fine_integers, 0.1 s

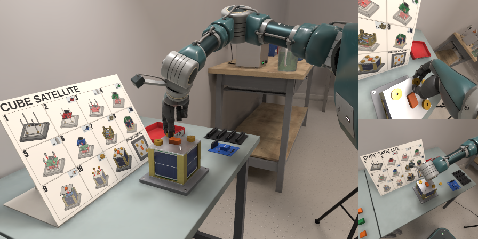R 511 -133 124, 0 0 -100, 41 -91 -1, 16, tips 16 31 124, 24 62 125, 6 62 125, -9 40 61, -21 40 55. Base. Camera 269 620 420, 26 -91 -31, -96 -27 -1
51117,-13260,12354,-30682,-6520,20,1584,1569,3149,12374,2445,6248,12538,565,6219,12488,-943,4035,6107,-2071,3985,5470,0,0,0

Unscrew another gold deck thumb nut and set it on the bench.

51136,-13420,12308,-28670,-12688,-16,143,1568,3941,12126,2243,5640,12335,661,5813,12370,-994,4034,5842,-2071,3955,5339,12,-8,0
